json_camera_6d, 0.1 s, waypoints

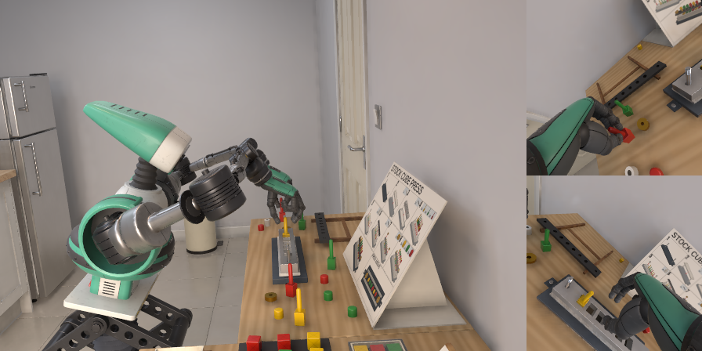R 64 123 1458, 9 97 23, 98 -12 13, 31, tips 15 24 124, 24 70 125, 7 70 126, -10 40 66, -22 41 58. L 62 96 1731, 8 98 21, -99 6 9, 1, tips 15 -36 125, 23 -54 125, 6 -52 125, -10 -42 59, -22 -40 54. Base. Camera 544, -7 -98 -21
{"right": {"position": [0.064, 0.123, 1.458], "rotation": [-0.155, -0.214, 0.964, 0.984, -0.121, 0.131], "gripper": 0.031, "thumb": [0.015, 0.024, 0.124], "index": [0.024, 0.070, 0.125], "middle": [0.007, 0.070, 0.126], "ring": [-0.010, 0.040, 0.066], "little": [-0.022, 0.041, 0.058]}, "left": {"position": [0.062, 0.096, 1.731], "rotation": [-0.079, 0.213, -0.974, -0.994, 0.058, 0.093], "gripper": 0.001, "thumb": [0.015, -0.036, 0.125], "index": [0.023, -0.054, 0.125], "middle": [0.006, -0.052, 0.125], "ring": [-0.010, -0.042, 0.059], "little": [-0.022, -0.040, 0.054]}, "base": [0.000, 0.000, 0.000]}

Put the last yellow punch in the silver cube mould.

{"right": {"position": [0.065, 0.137, 1.401], "rotation": [-0.183, -0.205, 0.962, 0.979, -0.125, 0.159], "gripper": 0.032, "thumb": [0.015, 0.024, 0.124], "index": [0.023, 0.070, 0.126], "middle": [0.007, 0.070, 0.126], "ring": [-0.010, 0.041, 0.066], "little": [-0.022, 0.040, 0.058]}, "left": {"position": [0.045, 0.098, 1.682], "rotation": [-0.069, 0.209, -0.976, -0.995, 0.050, 0.081], "gripper": 0.000, "thumb": [0.016, -0.043, 0.123], "index": [0.023, -0.050, 0.124], "middle": [0.007, -0.049, 0.125], "ring": [-0.010, -0.042, 0.059], "little": [-0.021, -0.040, 0.054]}, "base": [0.000, -0.001, 0.001]}
